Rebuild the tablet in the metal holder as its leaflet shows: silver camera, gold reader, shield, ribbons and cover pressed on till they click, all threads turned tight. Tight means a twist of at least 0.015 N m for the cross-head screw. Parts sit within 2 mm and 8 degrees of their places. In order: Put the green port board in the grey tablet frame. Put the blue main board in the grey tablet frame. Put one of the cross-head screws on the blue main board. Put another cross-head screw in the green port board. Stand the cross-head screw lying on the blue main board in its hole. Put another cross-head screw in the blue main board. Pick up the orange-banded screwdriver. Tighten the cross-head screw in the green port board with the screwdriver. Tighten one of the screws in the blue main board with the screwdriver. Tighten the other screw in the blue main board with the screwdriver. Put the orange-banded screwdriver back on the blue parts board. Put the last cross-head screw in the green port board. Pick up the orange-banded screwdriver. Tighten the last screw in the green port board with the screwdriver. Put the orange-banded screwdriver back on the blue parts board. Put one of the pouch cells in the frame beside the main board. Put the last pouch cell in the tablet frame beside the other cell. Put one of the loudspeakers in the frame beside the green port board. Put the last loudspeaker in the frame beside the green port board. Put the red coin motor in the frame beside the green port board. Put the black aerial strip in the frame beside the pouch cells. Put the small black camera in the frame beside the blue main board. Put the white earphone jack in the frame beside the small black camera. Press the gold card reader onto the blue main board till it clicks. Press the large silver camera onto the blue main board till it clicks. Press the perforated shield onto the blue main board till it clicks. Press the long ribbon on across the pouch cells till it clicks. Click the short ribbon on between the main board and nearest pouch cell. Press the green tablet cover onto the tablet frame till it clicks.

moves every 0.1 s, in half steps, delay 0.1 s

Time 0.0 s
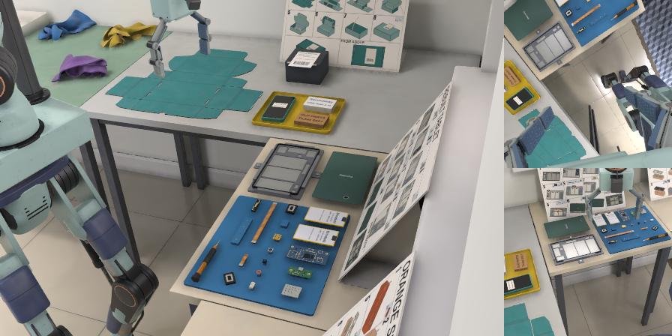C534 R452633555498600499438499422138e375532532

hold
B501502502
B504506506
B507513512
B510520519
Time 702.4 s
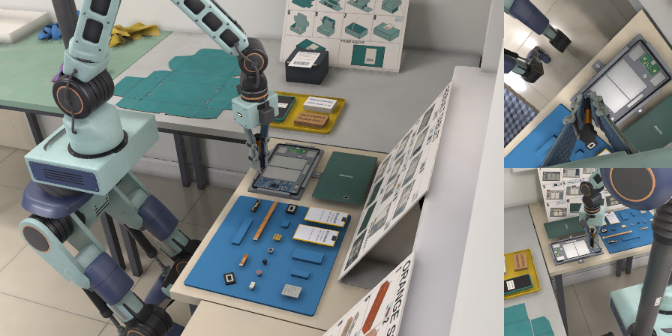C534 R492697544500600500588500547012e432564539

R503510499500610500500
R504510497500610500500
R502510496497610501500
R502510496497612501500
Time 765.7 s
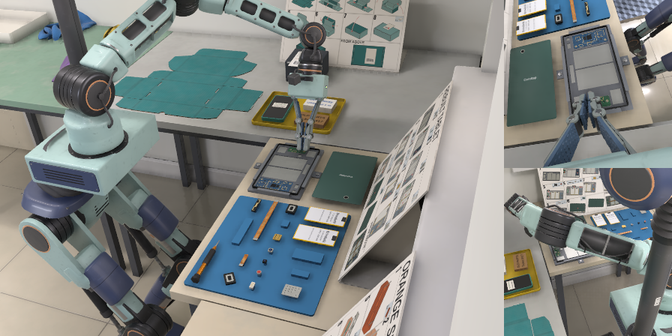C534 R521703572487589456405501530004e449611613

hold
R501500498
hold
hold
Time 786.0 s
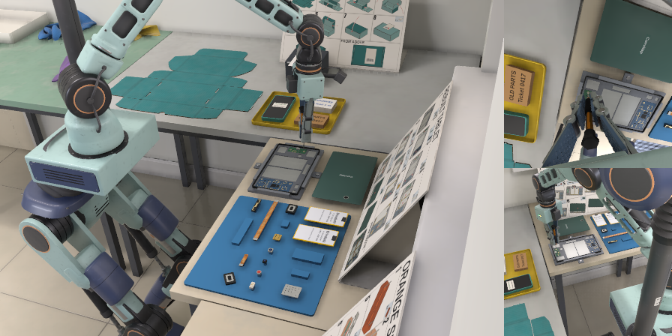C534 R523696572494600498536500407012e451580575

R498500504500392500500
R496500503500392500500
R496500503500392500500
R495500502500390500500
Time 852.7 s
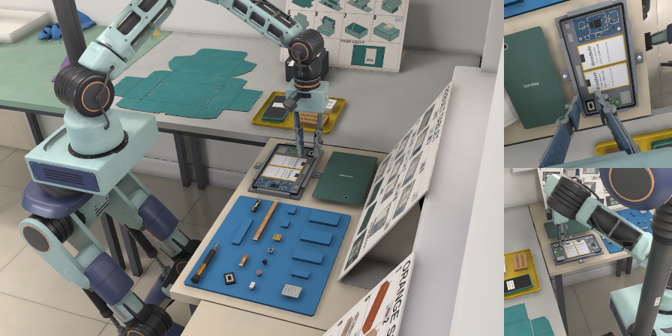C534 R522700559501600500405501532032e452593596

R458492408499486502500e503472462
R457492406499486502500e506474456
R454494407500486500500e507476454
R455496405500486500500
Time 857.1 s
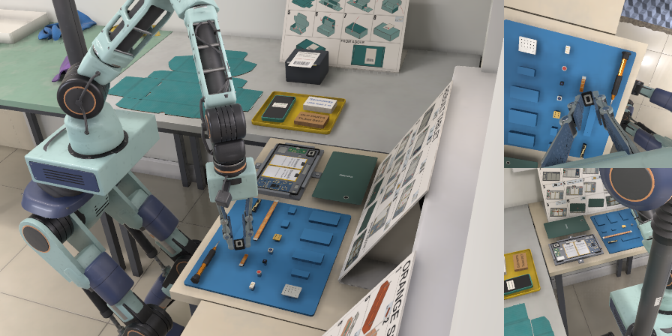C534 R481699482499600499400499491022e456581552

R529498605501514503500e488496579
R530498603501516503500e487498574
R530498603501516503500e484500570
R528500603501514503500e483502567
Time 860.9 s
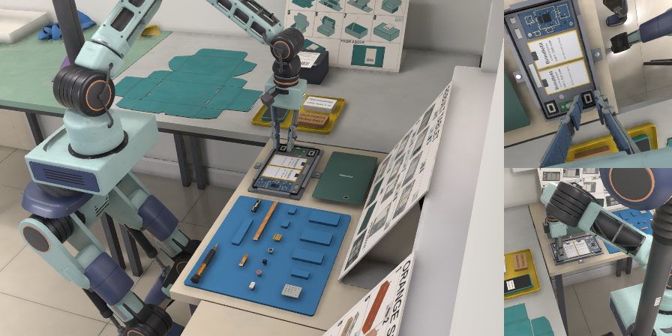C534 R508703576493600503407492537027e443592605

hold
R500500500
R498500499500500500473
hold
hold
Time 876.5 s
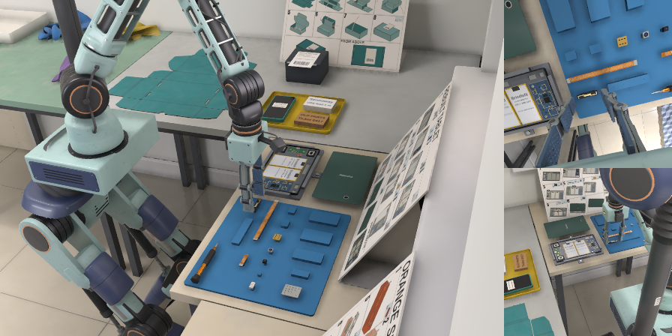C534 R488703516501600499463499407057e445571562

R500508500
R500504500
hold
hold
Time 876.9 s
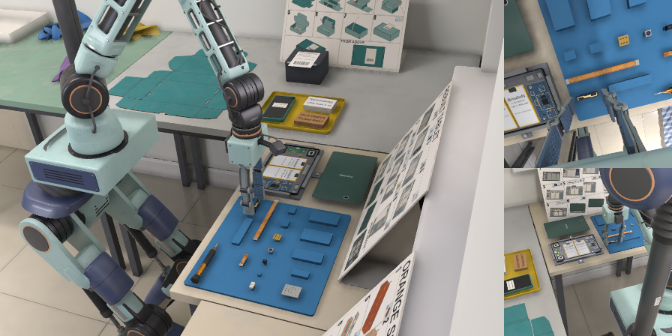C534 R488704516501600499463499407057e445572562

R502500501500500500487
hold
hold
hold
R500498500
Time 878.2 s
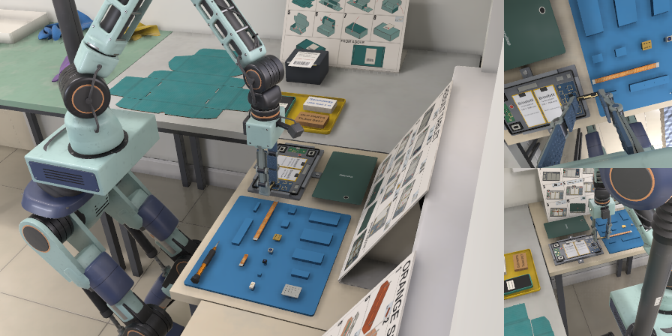C534 R501699530497600501463500407046e448576571

R567506573502500505500
R562508570503500504500
R553510559503500504500
R544512546503500504500
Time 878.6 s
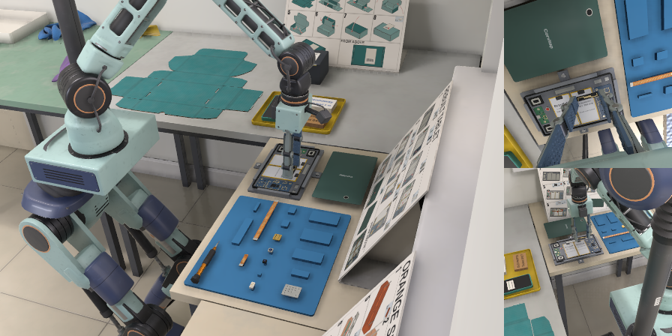C534 R515700545492600502463499407046e455584577

R529514532
R515514519503500499500
R507510508
hold
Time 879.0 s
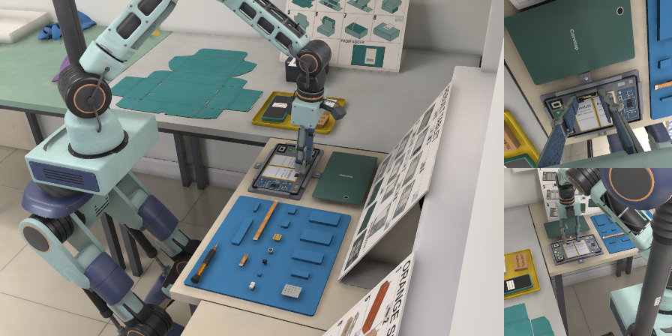C534 R521703552491600504463500407046e458588578

R500500500
hold
hold
R500500500497500492500e488492512
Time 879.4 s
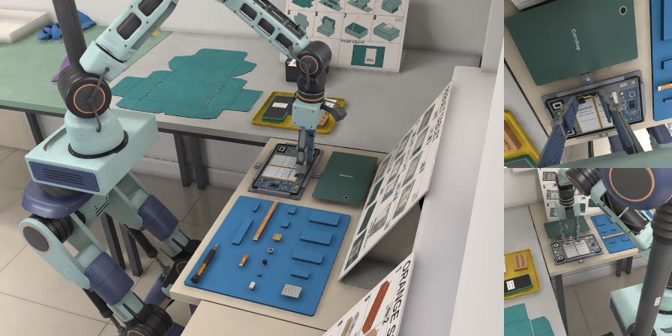C534 R521703552491600504463500407046e458588578

R498500499494498484500
R497498501492498480500
R498498499494500481500
R500502500496500489500
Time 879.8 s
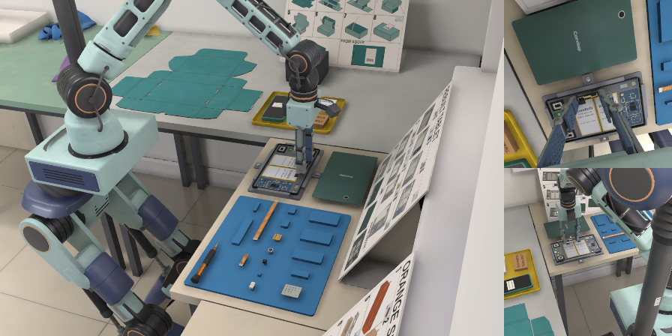C534 R520703552503600500464501407046e451583581

R500506500
hold
R500504500
hold
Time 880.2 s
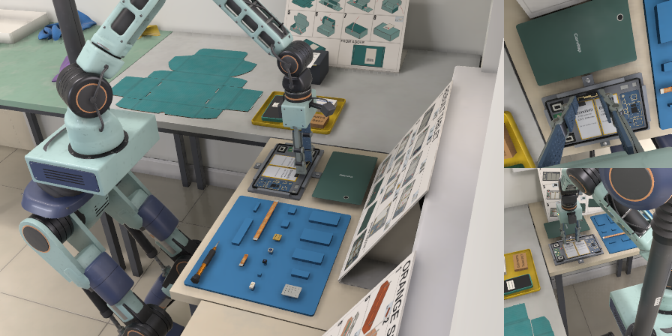C534 R520704552506600499463501407046e451583581

R500502500500500500505
hold
hold
hold
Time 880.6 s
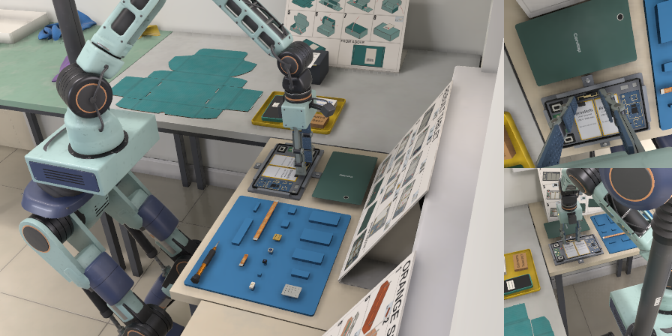C534 R520704552506600499463501407051e451583581

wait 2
R500494500
R500490500
R500492500
R500496500
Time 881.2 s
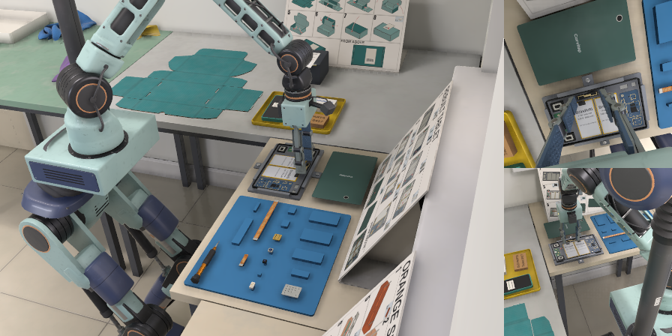C534 R520703552506600499463501407051e451582581

hold
hold
R500500500500500500460
R500500500500500500460
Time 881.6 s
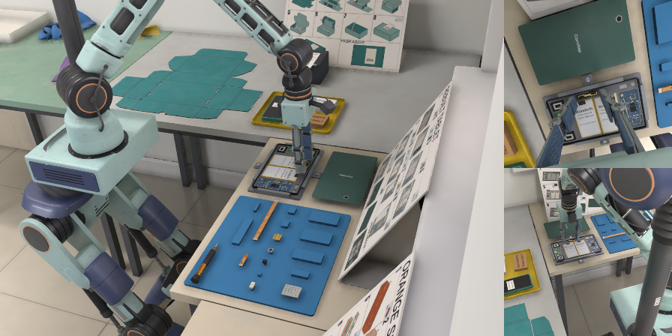C534 R520702552506600499463501407050e451582581

R500500500500500500460
R500500500500500500460
hold
hold
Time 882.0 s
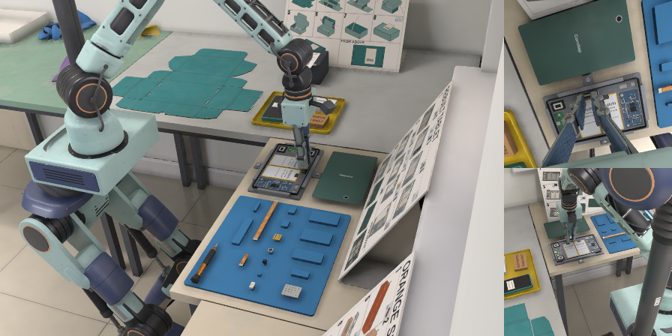C534 R520702552506600499463501407000e451582581

hold
hold
R502502501
R504506502502500505500
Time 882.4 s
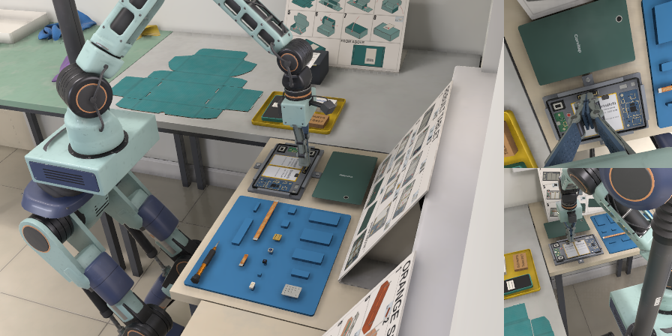C534 R520702552506600499464501407000e451582581

R505510503504502511500
R504510500
R501508498
R498504499
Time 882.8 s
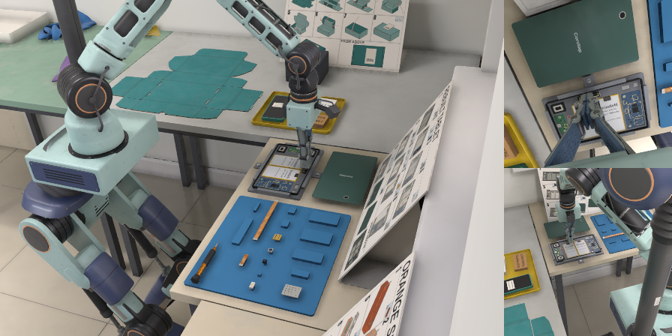C534 R521704552501600500463500407000e454585581

R496502500
R494502499
R493502497
R493502497
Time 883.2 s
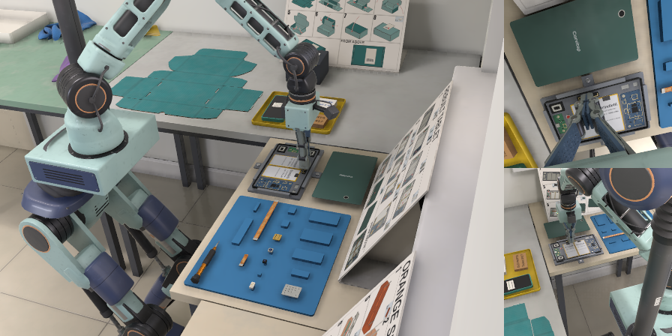C534 R520705551501600500463501407000e454585580

R492502498
hold
hold
hold
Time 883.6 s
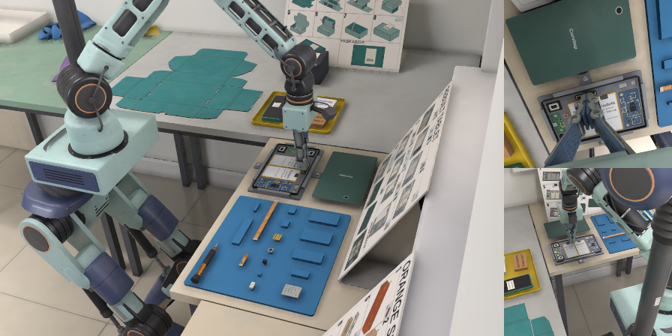C534 R519705551501600500463501407000e453584580

hold
R500488496500500500512
R495476487
R488474465
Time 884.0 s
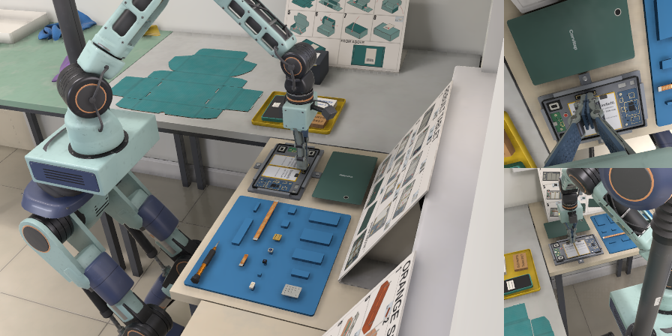C534 R519702550501600500463501407007e452583580

R481480442e495486478
R476486422
R470490410
R468492402
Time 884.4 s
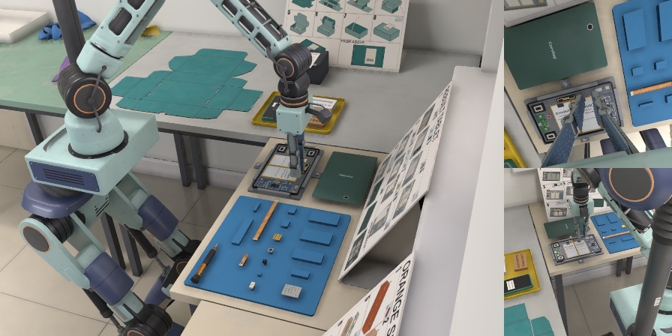C534 R513699534501600500463501407018e451579572

R467494399
R467496398e509498453
R468498400e510502456
R467500399e510502452
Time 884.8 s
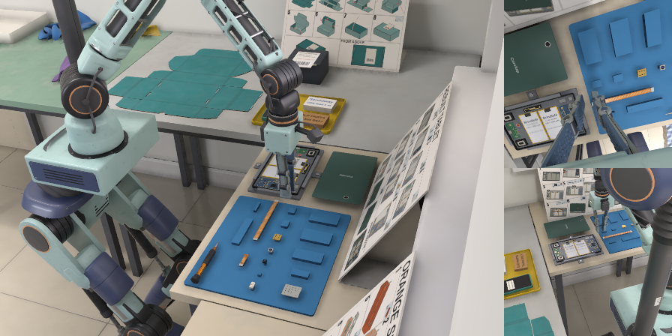C534 R506698512501600500463501407018e453578561

R467498399
R467500399
R468504400
R468506402
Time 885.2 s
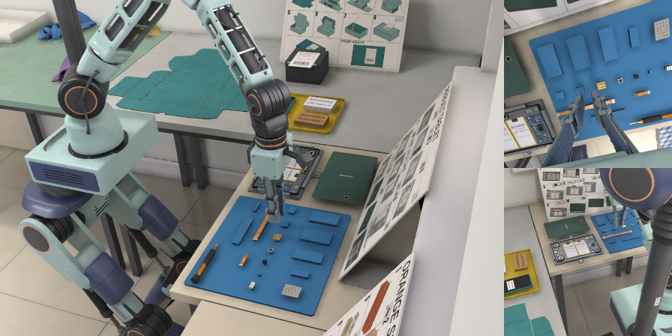C534 R499698490501600500463501407018e455579548

R469506407e514518449
R473508418
R480508437
R486510455
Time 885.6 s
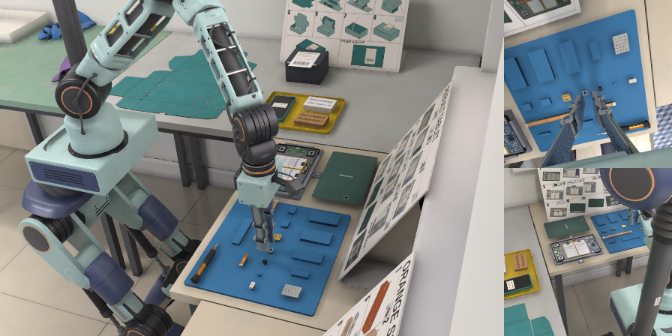C534 R493700472501600500463501407018e457583537

R490512471
R496508485
hold
hold
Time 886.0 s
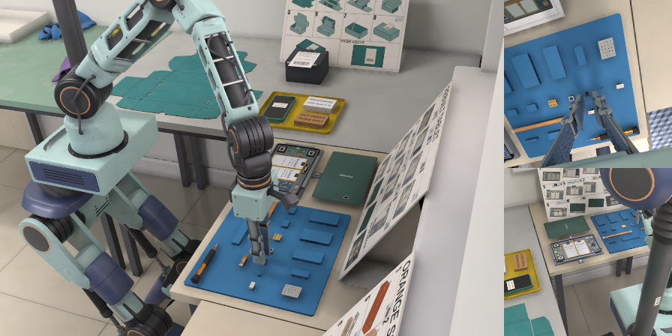C534 R491702468501600500463500407018e458584534

hold
R500504500
R502508501499498502500
R502512501
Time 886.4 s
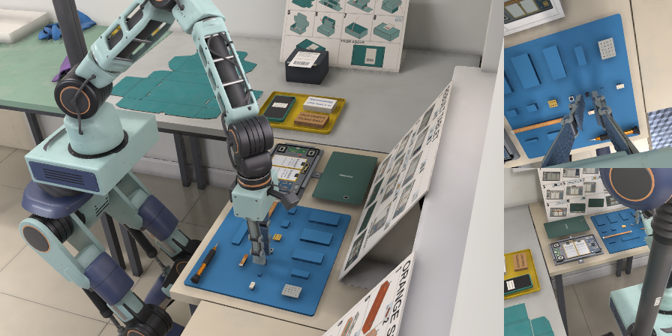C534 R491702468500600499463500407018e458585534

R500512500500500500500
R498508499
R499504502
R499502502
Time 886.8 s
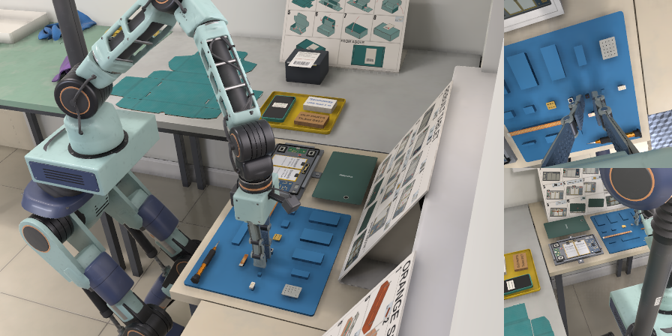C534 R492704468500600500463500407018e459586534

R500502500
hold
R501500498500500500490
hold
hold
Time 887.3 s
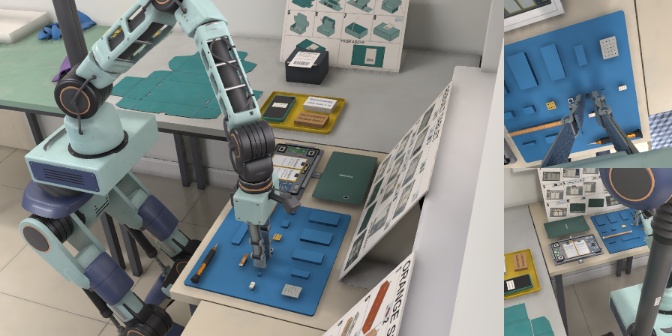C534 R492704468500600499463500407015e459586534

hold
R499498502
R500488504
R504478511
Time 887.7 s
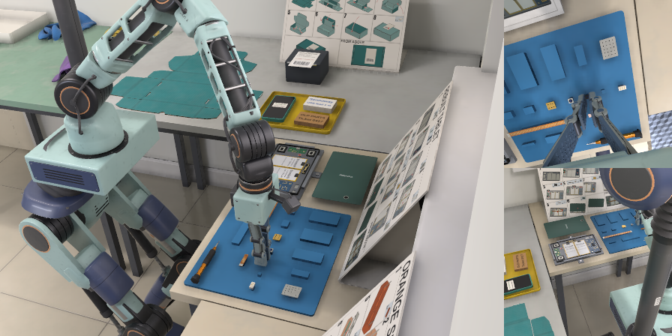C534 R491704468500600500463500407008e458585534

R511478532497500501500
R519484556495500502500
R524488578495500502500e496486567
R529492592495500502500
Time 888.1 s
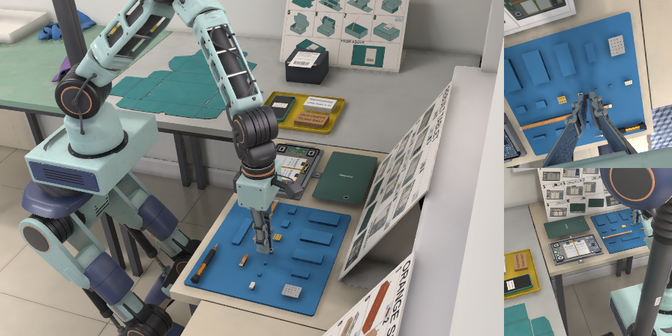C534 R495700477500600497463497407008e457581544

R532496600494500504500
R531498602494500504500
R533498602495500502500
R533502602496500503500e494506573
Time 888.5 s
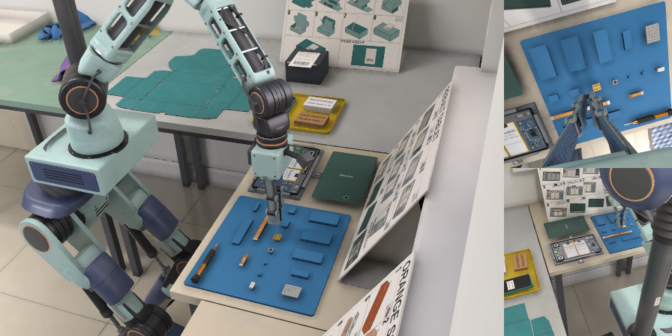C534 R501699499498600492463492407008e454579561

R533506601496500503500
R530508594495500502500
R526508579495500502500
R520512563
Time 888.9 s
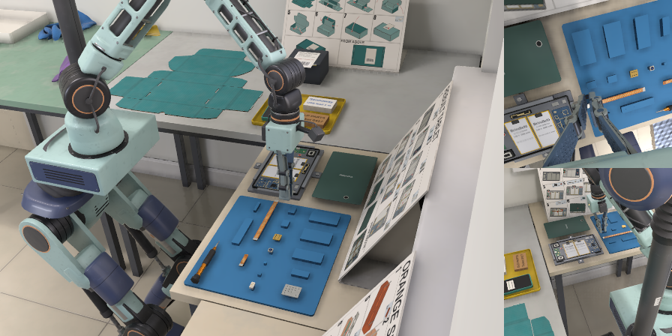C534 R508700521497599488463488408008e453582575

R514516545499500502500
R508514529
R505508513
hold
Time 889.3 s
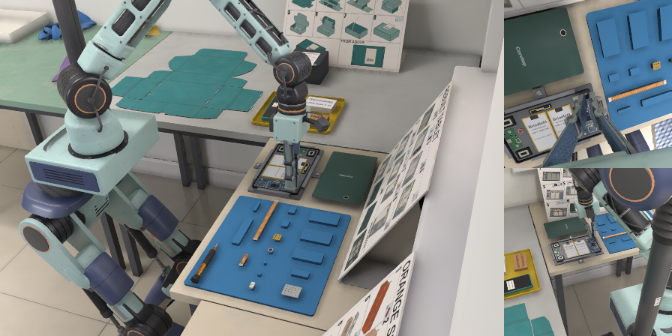C534 R511703529495599487463486408008e454584579

hold
R500500500
hold
R500502500
R501506498
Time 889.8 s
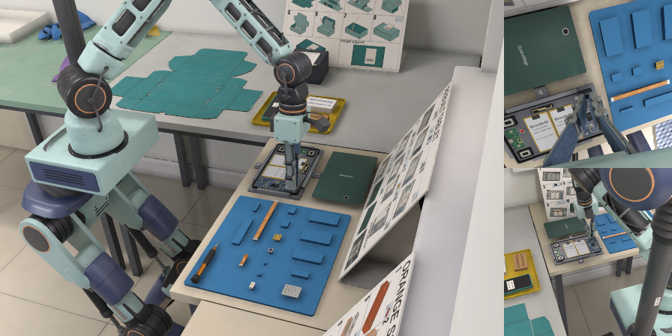C534 R511703529496599487463487408008e454584578

R501508498
R501506498
R500504500
hold
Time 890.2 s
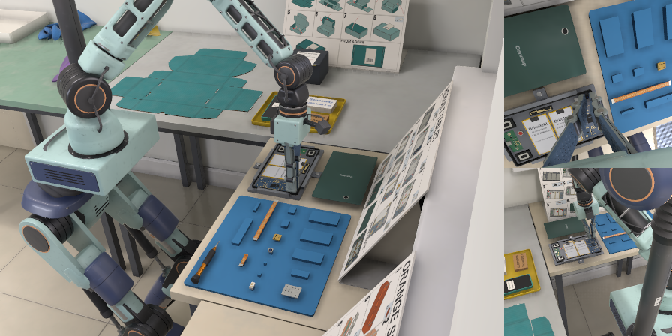C534 R511704529496599487463487408008e455585578

R499502502500500500505
R500500500
hold
hold
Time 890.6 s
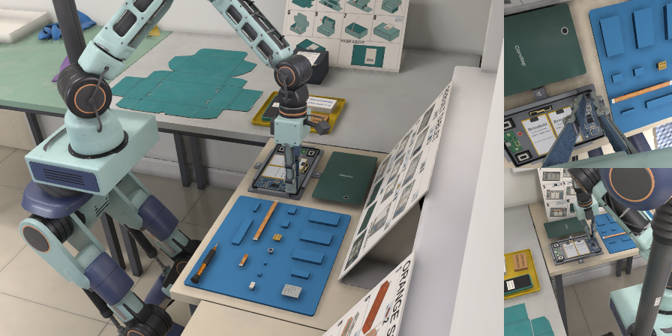C534 R511704529496599487463487408013e455585578

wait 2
R500496500
R500492500
R500492500
hold
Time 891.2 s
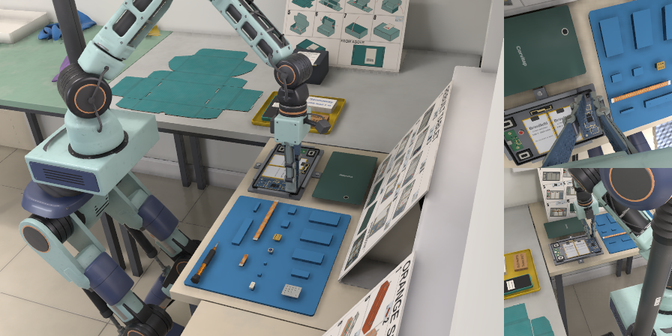C534 R511703529496599487463487408013e454584578

hold
R500500500500500500487
hold
hold
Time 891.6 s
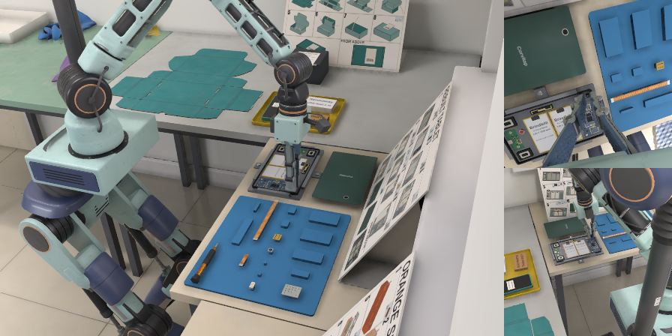C534 R511703529496599487463487408003e454584578

hold
R500500500503500499500
R500502500514502494500
R500506500525506490500
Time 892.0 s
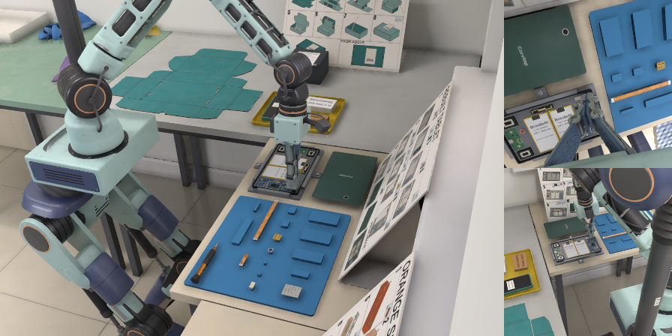C534 R512703529498600492463491408000e454583575

R501506498520504492500
R500506500e503500490
R497504501e502504505
R494504499500498500500e499500502
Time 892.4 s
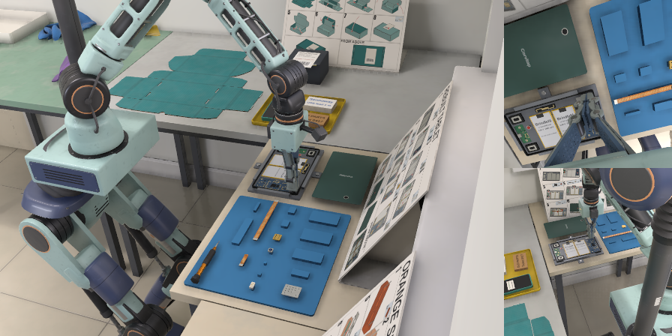C534 R511705529501600500461501408000e454582571

R493502497500496500500e499496497
R495502497e499496497
R496502498
hold
